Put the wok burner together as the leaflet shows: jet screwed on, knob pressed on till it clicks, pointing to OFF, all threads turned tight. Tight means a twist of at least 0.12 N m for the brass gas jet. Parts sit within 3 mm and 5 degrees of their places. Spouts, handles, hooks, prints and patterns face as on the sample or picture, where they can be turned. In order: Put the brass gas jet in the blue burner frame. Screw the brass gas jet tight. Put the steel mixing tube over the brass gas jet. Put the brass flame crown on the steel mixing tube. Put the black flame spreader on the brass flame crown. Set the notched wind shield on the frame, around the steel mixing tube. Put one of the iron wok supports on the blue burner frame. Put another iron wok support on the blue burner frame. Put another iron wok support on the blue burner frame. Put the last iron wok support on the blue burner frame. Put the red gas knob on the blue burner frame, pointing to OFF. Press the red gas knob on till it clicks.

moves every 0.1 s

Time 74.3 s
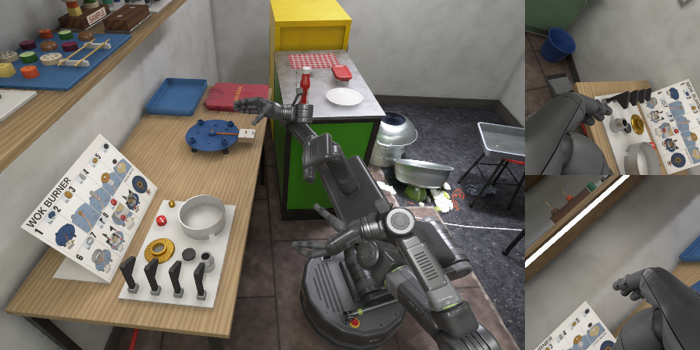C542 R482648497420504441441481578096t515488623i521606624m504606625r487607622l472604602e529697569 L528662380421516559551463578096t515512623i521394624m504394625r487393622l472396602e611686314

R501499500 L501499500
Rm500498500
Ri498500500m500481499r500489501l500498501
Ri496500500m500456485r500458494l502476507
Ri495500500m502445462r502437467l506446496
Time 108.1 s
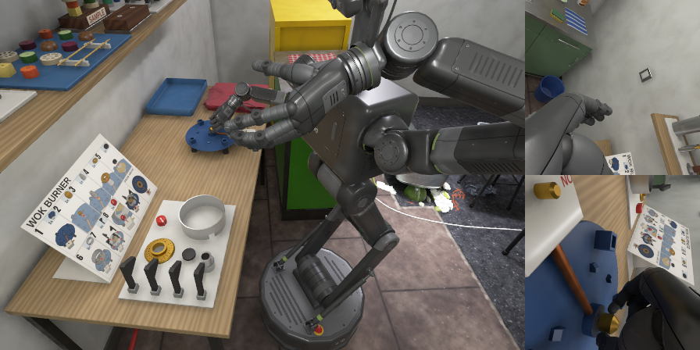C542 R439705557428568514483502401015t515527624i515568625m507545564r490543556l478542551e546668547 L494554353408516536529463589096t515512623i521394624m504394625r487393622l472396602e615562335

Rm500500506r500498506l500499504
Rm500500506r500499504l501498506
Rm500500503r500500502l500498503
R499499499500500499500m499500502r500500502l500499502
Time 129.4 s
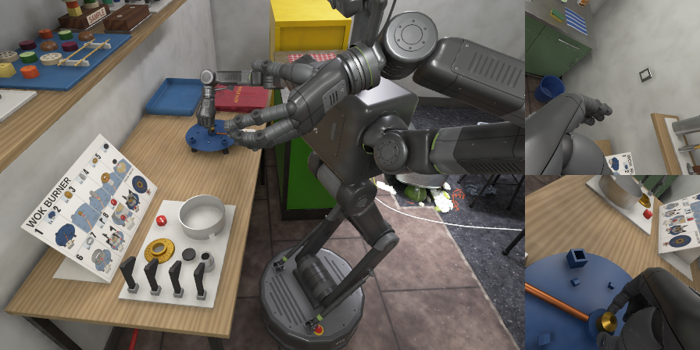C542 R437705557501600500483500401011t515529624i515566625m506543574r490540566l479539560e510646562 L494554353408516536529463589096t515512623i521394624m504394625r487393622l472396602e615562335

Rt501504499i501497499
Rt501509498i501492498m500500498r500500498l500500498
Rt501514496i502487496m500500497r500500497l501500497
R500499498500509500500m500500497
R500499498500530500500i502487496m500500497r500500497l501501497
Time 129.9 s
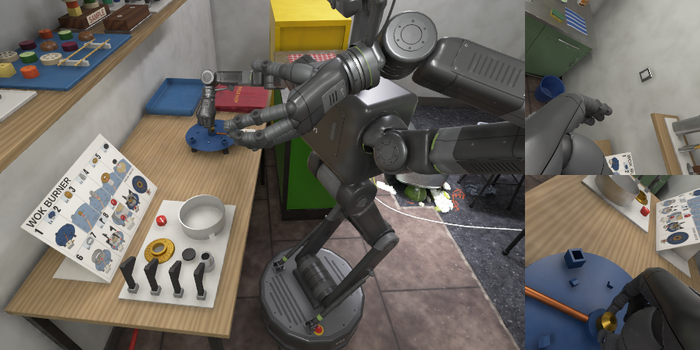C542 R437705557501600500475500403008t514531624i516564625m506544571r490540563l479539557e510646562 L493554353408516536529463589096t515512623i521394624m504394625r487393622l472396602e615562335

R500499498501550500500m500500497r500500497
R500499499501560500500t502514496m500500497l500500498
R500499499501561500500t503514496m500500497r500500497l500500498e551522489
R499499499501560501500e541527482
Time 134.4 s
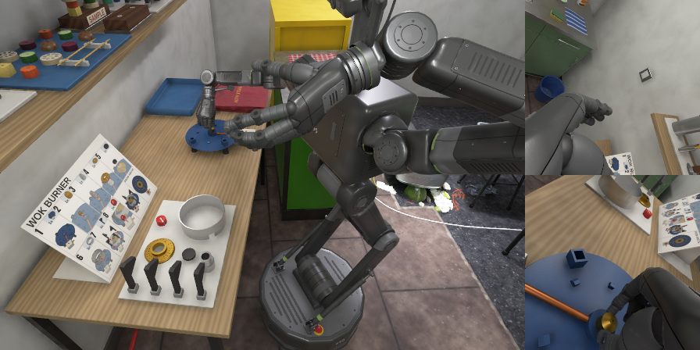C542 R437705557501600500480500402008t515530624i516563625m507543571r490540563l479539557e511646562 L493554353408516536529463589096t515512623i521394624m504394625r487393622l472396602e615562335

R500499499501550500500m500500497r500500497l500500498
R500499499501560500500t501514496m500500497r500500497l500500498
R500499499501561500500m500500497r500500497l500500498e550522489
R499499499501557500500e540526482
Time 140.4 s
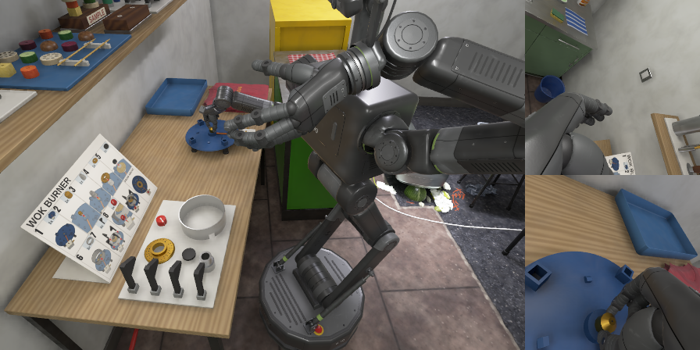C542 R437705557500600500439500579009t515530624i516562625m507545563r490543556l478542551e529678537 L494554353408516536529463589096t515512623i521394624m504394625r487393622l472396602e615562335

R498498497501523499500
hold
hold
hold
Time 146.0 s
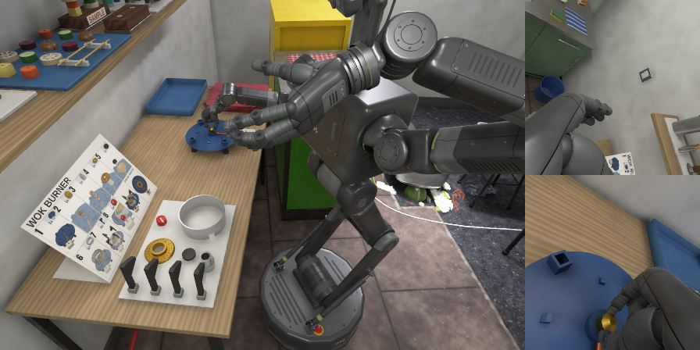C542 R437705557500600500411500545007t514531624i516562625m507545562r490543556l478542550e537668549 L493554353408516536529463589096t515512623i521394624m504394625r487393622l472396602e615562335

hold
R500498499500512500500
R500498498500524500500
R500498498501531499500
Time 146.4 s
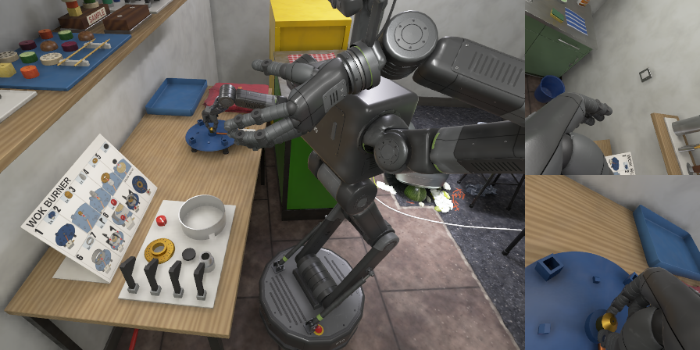C542 R437705557500600500418500558007t515531624i515562625m507545562r490543556l478542550e535671546 L494554354408516536529464589096t515512623i521394624m504394625r487393622l472396602e615562335

R500498498501529499500
R500498499500520499500e486508491
hold
R501498499500502499500
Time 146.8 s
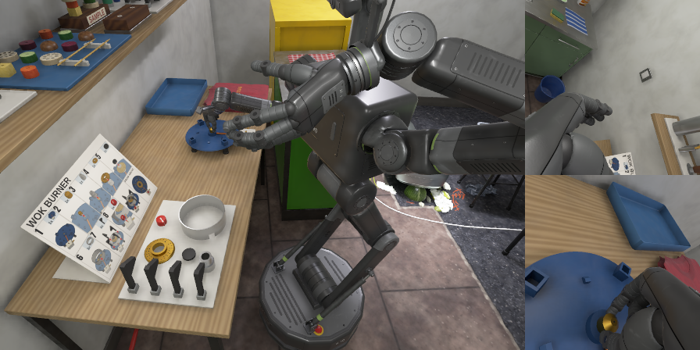C542 R437705557500600500437500578007t512531624i516562625m507545562r490543556l478542550e530675541 L493554353408516536529463589096t515512623i521394624m504394625r487393622l472396602e615562335

hold
hold
R500499499500500500500
Rt512537482i507465482
hold
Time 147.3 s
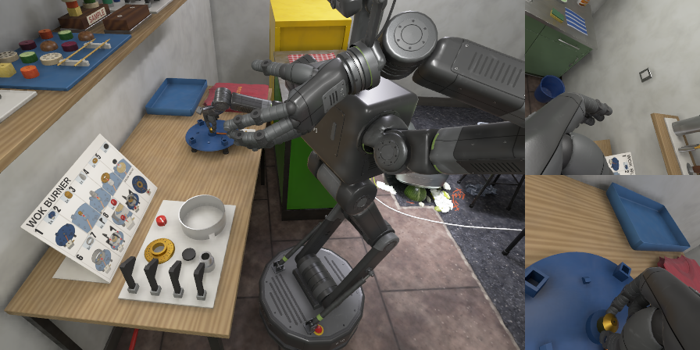C542 R437705557500600500437500578007t512531624i516562625m507545562r490543556l478542550e530675541 L494554353408516536529463589096t515512623i521394624m504394625r487393622l472396602e615562335

hold
R499499499500500500500
Rt513537481i507465481
hold
hold
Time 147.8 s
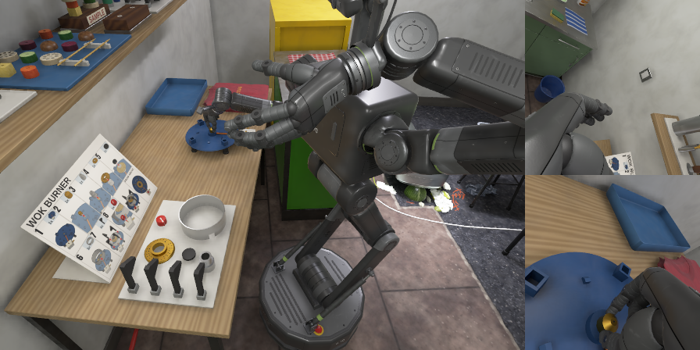C542 R437705557499600500437499578007t513531624i516562625m507545562r490543556l478542550e530675541 L494554353408516536529463589096t515512623i521394624m504394625r487393622l472396602e615562335

Rt510527489i505474489
Rt503508498i501492498
Rt500499500i501501500
Rt500499500i500501500
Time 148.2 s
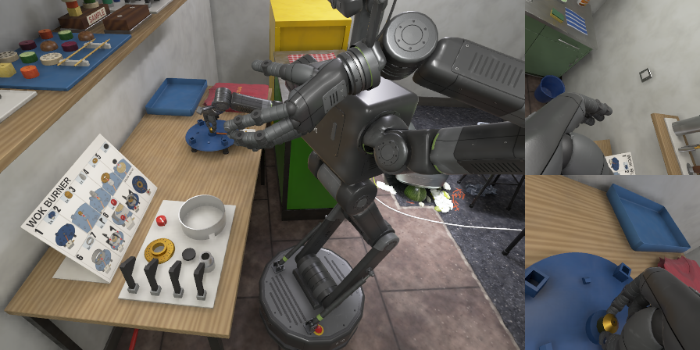C542 R437705557499600500437499578010t512529624i516563626m507545562r490543556l478542550e530675541 L494554353408516536529463589096t515512623i521394624m504394625r487393622l472396602e615562335

Rt501499500i500502500
Rt501499500i500502500
Rt501494500i500506500m500499502r500499502l500499501
Rt502493500i500507500m500499507r500498504l500499503
Rt502495500i500504500m500498507r500499503l501498506
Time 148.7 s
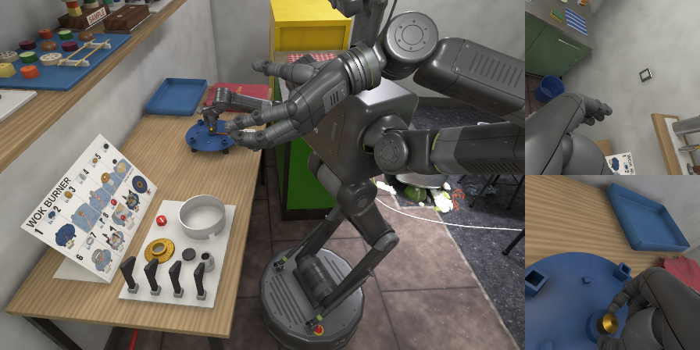C542 R437705557500600500437500578018t513524624i516569626m507544565r490542558l478541552e530675541 L494554353408516536529463589096t515512623i521394624m504394625r487393622l472396602e615562335

Rt501499500m499499507r500499506l500499504
Rm499500505l500500502
Ri499500500r500500504l500500502
Rr500500502
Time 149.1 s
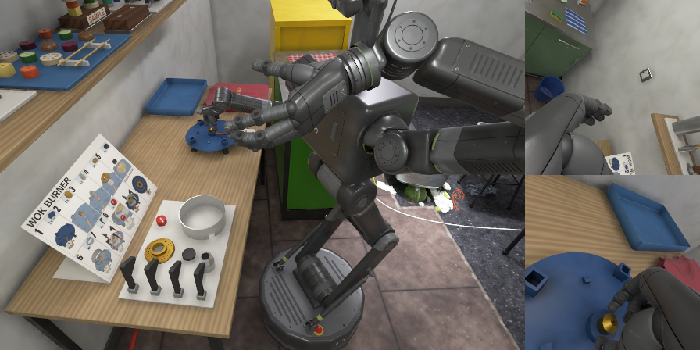C542 R437705557500600500437500578019t514523624i515571626m506543573r490541564l478540557e530675541 L494554353408516536529463589096t515512623i521394624m504394625r487393622l472396602e615562335

Rt501500500m500500501r500500502
Rm500500501l501500502
hold
Rr500499501
Rl500499501
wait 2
R500500500500500499500
hold
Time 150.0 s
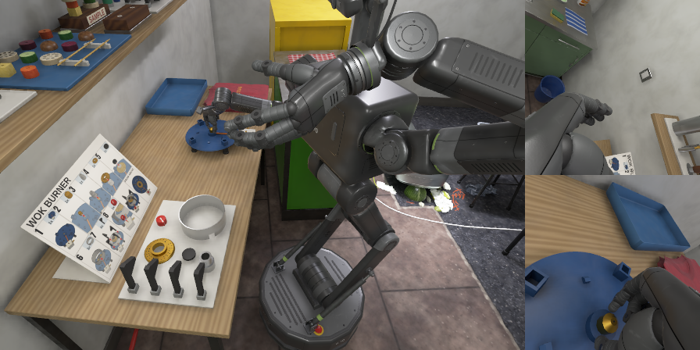C542 R437705557500600500437500578019t515523624i515571626m506543574r490540566l478539560e530675541 L494554353408516536529463589096t515512623i521394624m504394625r487393622l472396602e615562335

hold
R499498499
R499489499t500494500i500506500
R500480497t500493500i500507500
R501479486500499500500
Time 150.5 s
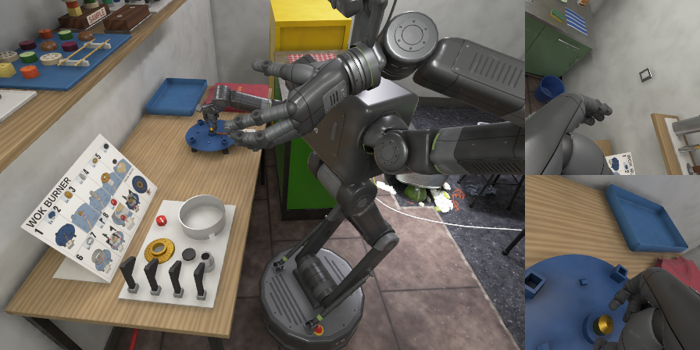C542 R437703557500600500437500578024t515520624i515574626m506543574r490540566l478539560e529674542 L494554353408516536529463589096t515512623i521394624m504394625r487393622l472396602e615562335

R502485472499497501500t500497500
R503492457498494502500
R504495447497492502500e505507491
R505497442497491502500
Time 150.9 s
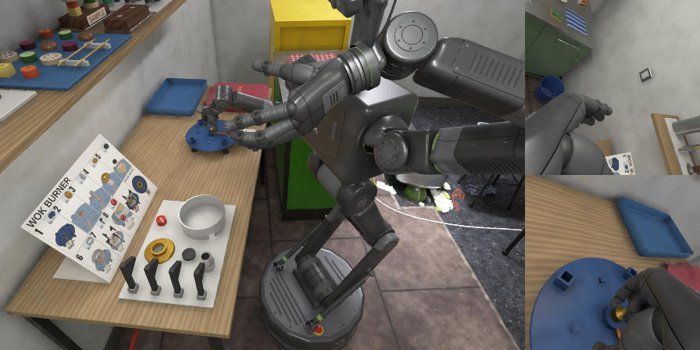C542 R439697542498600498432500573030t515516624i515578626m506543574r490540566l478539560e529676539 L494554353408516536529463589096t515512623i521394624m504394625r487393622l472396602e615562335

R505498441497491502500
R505499440497492502500
R504499440497492503500
R504499440497492502500e495510484
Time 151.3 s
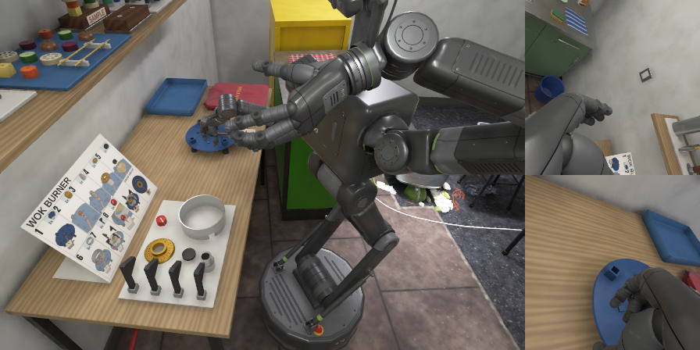C542 R441697519495600494424500565030t515516624i515578626m506543574r490540566l478539560e529680533 L494554353408516536529463589096t515512623i521394624m504394625r487393622l472396602e615562335

R504499440497492502500e492509483
R504499440497492502500e490510481
R504499441497492502500e490511477
R504499441497492502500e489510475
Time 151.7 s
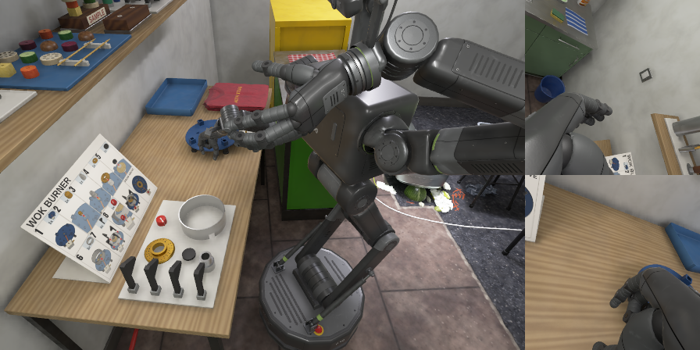C542 R443697495493599490418500557030t515516624i515578626m506543574r490540566l478539560e526684525 L494554353408516536529463589096t515512623i521394624m504394625r487393622l472396602e615562335

R504499441496492501500e489510473
R504499440496492501500e489509471
R504499440496492501500e489509469
R503499441497492502500e489508468
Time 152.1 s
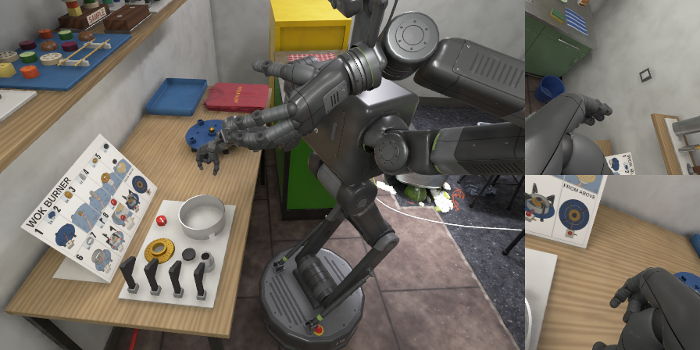C542 R445696471492599485412500547030t515516624i515578626m506543574r490540566l478539560e521688514 L494554353408516536529463589096t515512623i521394624m504394625r487393622l472396602e615562335

R503500442497492502500e490507468
R504500441496492501500e488504469
R504499441496492501500e481500476
R504499442496492501500e480499476
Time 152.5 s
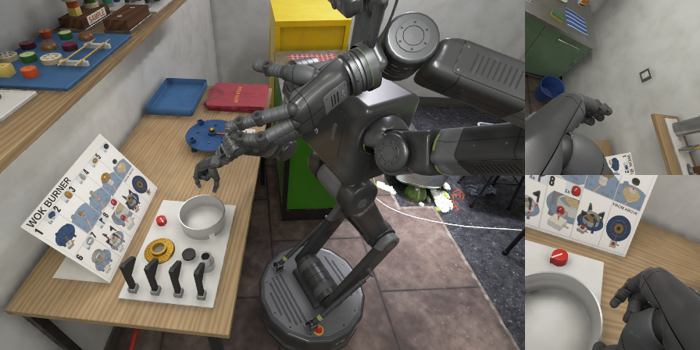C542 R448696448492598480407500538030t515516624i515578626m506543574r490540566l478539560e516689502 L494554353408516536529463589096t515512623i521394624m504394625r487393622l472396602e615562335

R504500442496492501500e485500471
R504500442496492501500e491500465
R503499442496492501500e493498463
R504498442496492501500e493496464
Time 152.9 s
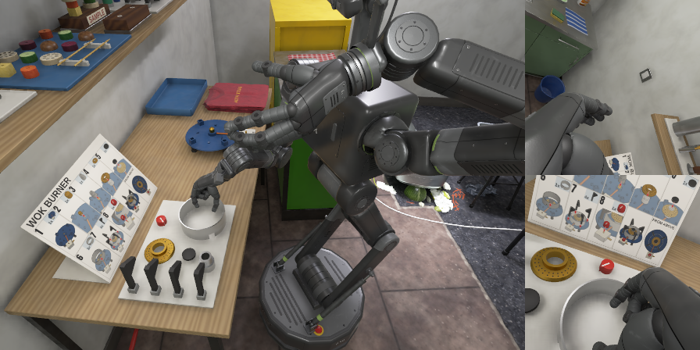C542 R450696424493596475404500528030t515516624i515578626m506543574r490540566l478539560e511689489 L494554353408516536529463588096t515512623i521394624m504394625r487393622l472396602e615562335

R504499442496492501500
R504499442496492501500e487492469
R503500444496492500500e481490475
R503500450496492500500e480490479
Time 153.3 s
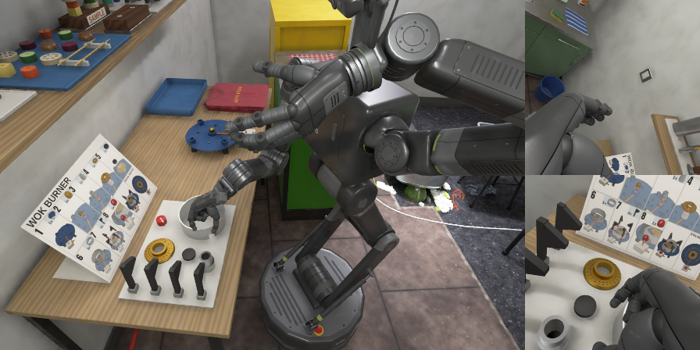C542 R452695401495595470401500517030t515516624i515578626m506543574r490540566l478539560e506686477 L494554352408516536529463588096t515512623i521394624m504394625r487393622l472396602e615561335

R502502457496493500500e481490483
R501507471497495500500e487494491
R501511484498497500500e495497497
R501510494
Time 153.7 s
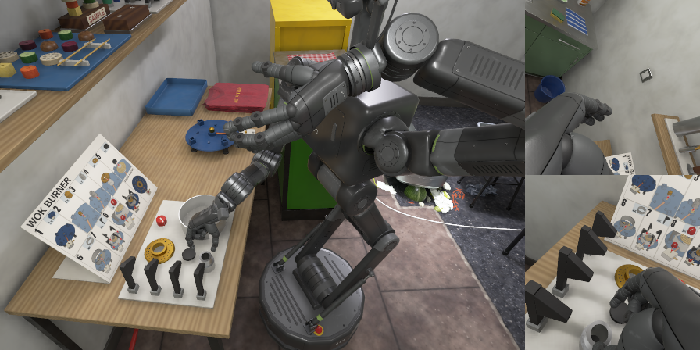C542 R453698388497594466400501510030t515516624i515578626m506543574r490540566l478539560e501684472 L494554352408516536529463588096t515512623i521394624m504394625r487393622l472396602e615562335

R500504499
hold
hold
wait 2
R499499502
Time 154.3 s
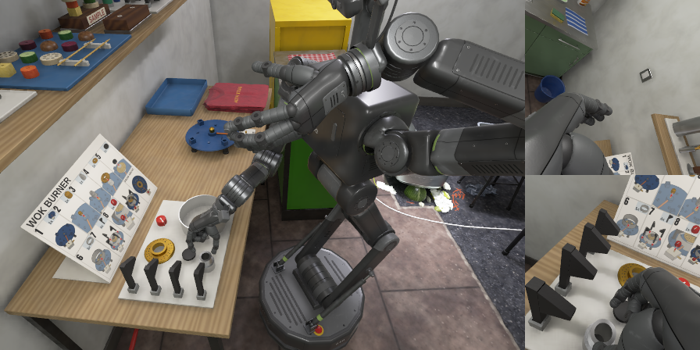C542 R453699387497594466400501509030t515516624i515578626m506543574r490540566l478539560e501684472 L494554352408516536529463588096t515512623i521394624m504394625r487393622l472396602e615561335

hold
R499500502
hold
hold
hold
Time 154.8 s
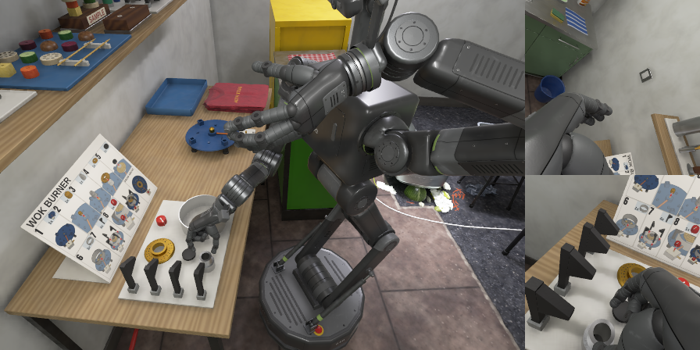C542 R453699387497594466400501509030t515516624i515578626m506543574r490540566l478539560e501684472 L494554353408516536529463588096t515512623i521394624m504394625r487393622l472396602e615561335

R501507501e495500506
R501514501500499501500e491499511
R501519502e494500511
R500518501e500501507
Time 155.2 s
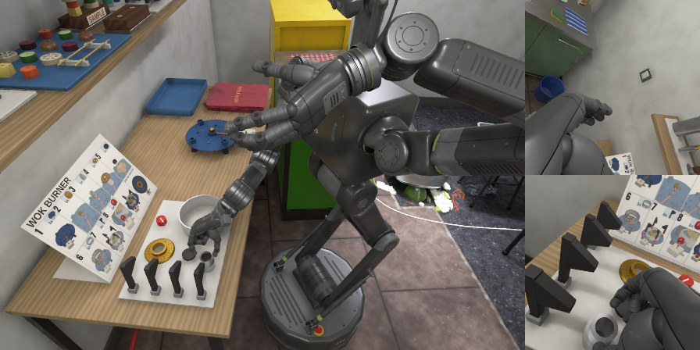C542 R453705388497594466400499509030t515516624i515578626m506543574r490540566l478539560e499683475 L494554353408516536529463588096t515512623i521394624m504394625r487393622l472396602e615561335

R500518501
R500514500
R500508501
hold
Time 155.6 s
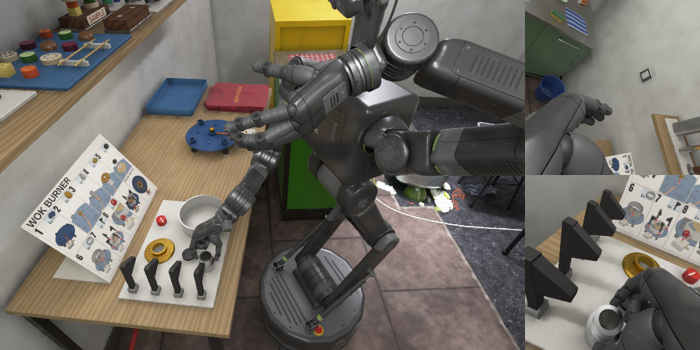C542 R454710388497594466400500509030t515516624i515578626m506543574r490540566l478539560e500684477 L494554352408516536529463588096t515512623i521394624m504394625r487393622l472396602e615562335

hold
hold
Rt500506500i500494500
hold
Ri500494500
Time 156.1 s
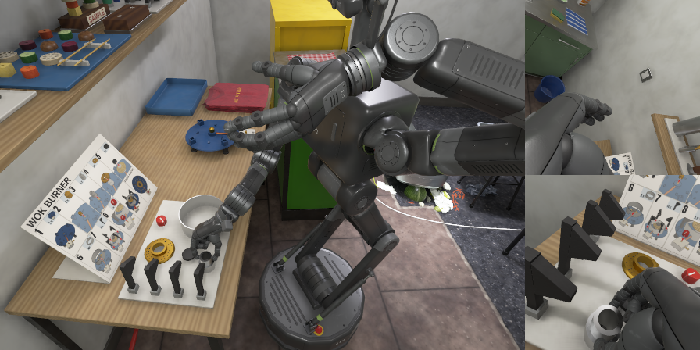C542 R454710388497594466400500509023t515520624i515573626m506543574r490540566l478539560e500684477 L494554353408516536529463588096t515512623i521394624m504394625r487393622l472396602e615562335

Rt500504500i500494500
Rt500503500i500494500
Rt500503500i500499499
Rt500506499i501491498
Rt501520495i503478493m500500498r500500498l501501498
Rt503532489i505466487m500500497r500500497
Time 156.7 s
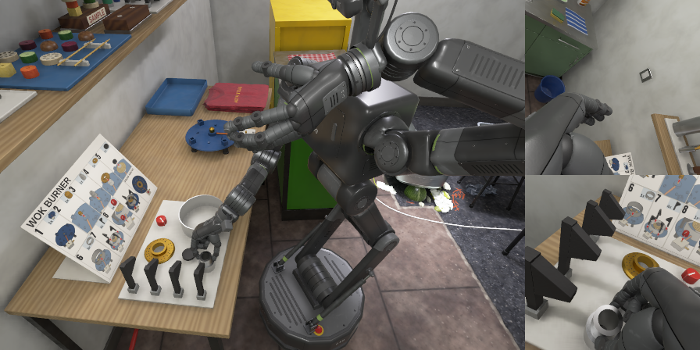C542 R453710388497594466400500509019t515523624i515570625m506543573r490540566l479539559e500684477 L494554353408516536529463588096t515512623i521394624m504394625r487393622l472396602e615562335

Rt504535487i506464485m500500497r500500497l501501497
R499495500m500500497r500500497
R499487500500501500500m500500497r500500497l500500498
R499477500499503500500m500500497r500500497l500500498
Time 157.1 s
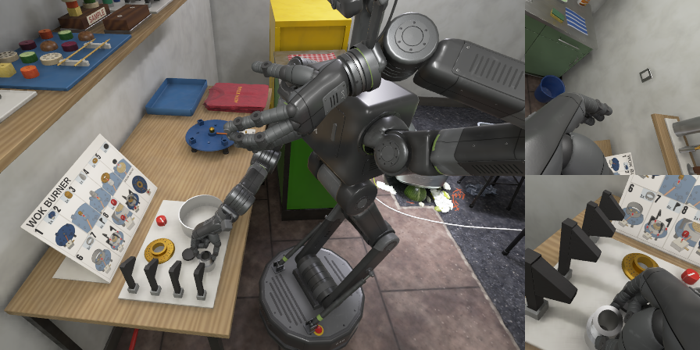C542 R453708388497594466400500509017t515524624i515569625m506543569r490540562l479540556e500684476 L494554352408516536529463588096t515512623i521394624m504394625r487393622l472396602e615562335

R500469501499505500500t504535486m500500497r500500497l500500498
R499465510500507500500
R498465525500509500500m500500497r500501497l500501498e495498502
R496473541500512500500e497502515
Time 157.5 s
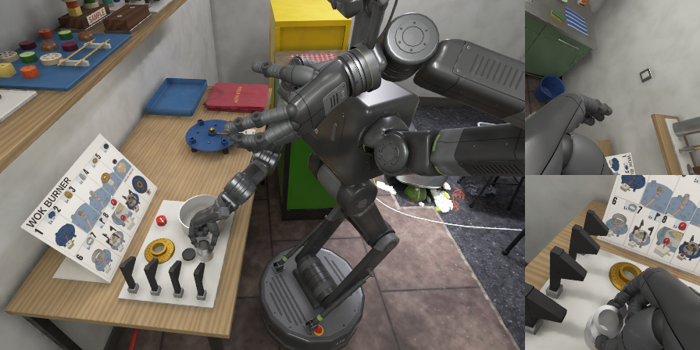C542 R453696391494594466402500518017t515524624i514569625m506543566r490540559l479540554e499683474 L494554352408516536529463588096t515512623i521394624m504394625r487393622l472396602e615561335

R496482553500514500500e502505524
R495490559500514499500m500501498r500501499l500501498e506507530
R496494560501513499500e507507534
R495496560501513500500e507506536
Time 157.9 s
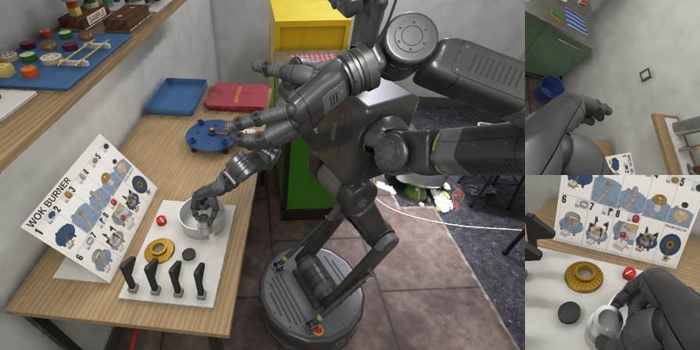C542 R451691413488594467406500535018t515524624i514569625m506544563r490541557l478542551e501686485 L493554353408516537529463588096t515512623i521394624m504394625r487393622l472396602e615561335

R495497561501513500500m500501499r499501499e509504538
R495497560500512500500e510502538
R495497560500512500500e510501538
R495497560500512500500e511499539
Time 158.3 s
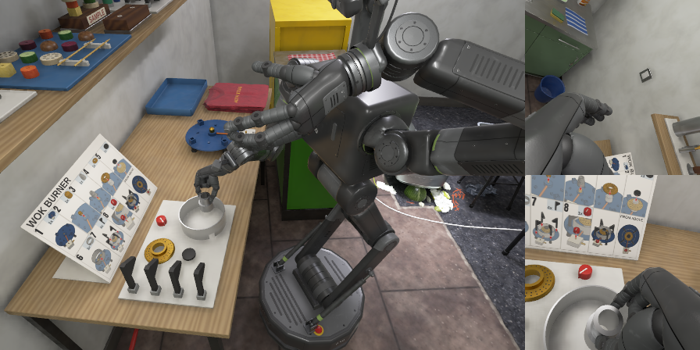C542 R449690436482594469414500550018t515524624i514569625m506545562r490542556l478542551e505687500 L494554352408516537529463588096t515512623i521394624m504394625r487393622l472396602e615562335

R495496560501512500500e512497538
R495496560501512500500e513495538
R495496560501512500500e514494537
R495496559500512500500e516492537
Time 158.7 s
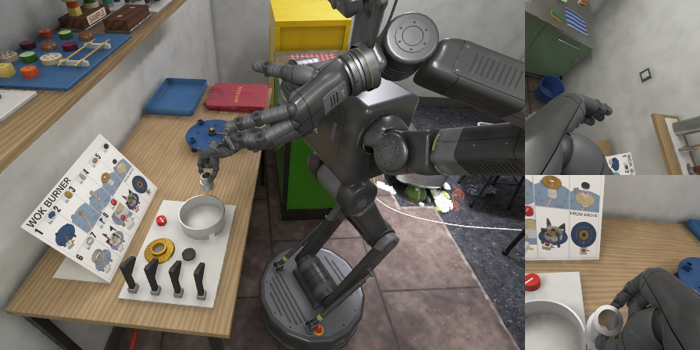C542 R447689460478594473423500564018t515524624i514569625m506545562r490542556l478542551e510685516 L494554353408516537529463588096t515512623i521394624m504394625r487393622l472396602e615562335

R495496560500512500500e517490536
R495497559500512499500e518489534
R495497559501512499500e519488532
R495496559501512500500e520488529
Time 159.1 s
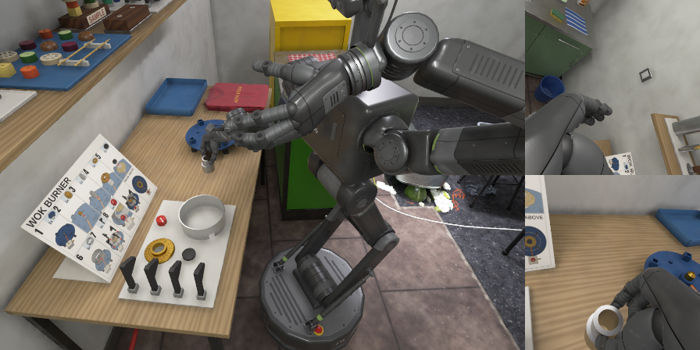C542 R445688483474594477434501575018t515524624i514569625m506545562r490542556l478542551e517681530 L494554353408516537529463588096t515512623i521394624m504394625r487393622l472396602e615562335

R495496558501512500500e521488526
R495496558501512500500e521489523
R494496559501512500500e520488520
R495496558500512500500e519490516
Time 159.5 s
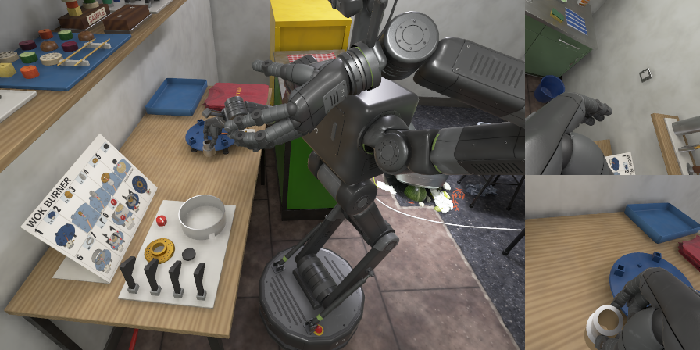C542 R443686507471594481447500585018t515524624i514569625m506545562r490542556l478542551e525676539 L494554353408516536529463588096t515512623i521394624m504394625r487393622l472396602e615562335

R495496558500512500500e517491513
R495496558501512500500e514492511
R494496558501512500500e511493509
R494496559501513500500e507494508
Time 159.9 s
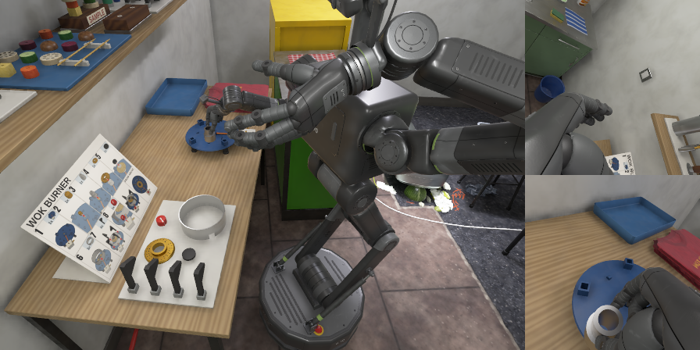C542 R441686527469594485459501591018t515524624i514569625m506545562r490542556l478542551e531673544 L494554353408516536529463589096t515512623i521394624m504394625r487393622l472396602e615562335

R495496558501514500500e503495506
R496497553501513500500e501495506
R496498546501511500500e500495505
R496504535500508500500e501498503
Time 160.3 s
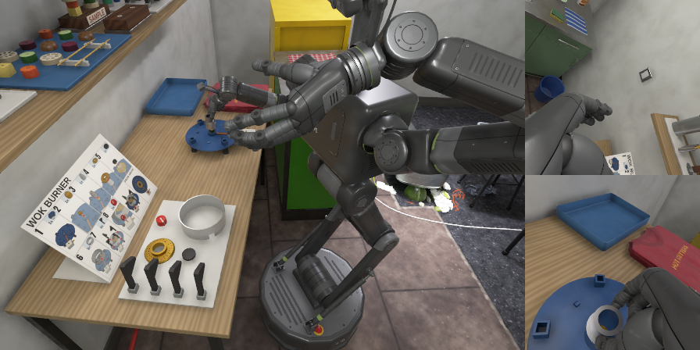C542 R439685552467594492477500597018t515524624i514569625m506545562r490542556l478542551e532671546 L494554353408516536529463589096t515512623i521394624m504394625r487393622l472396602e615562335

R498511519500506500500e503502498
R499513507501504500500e503504496
Re503502497
hold
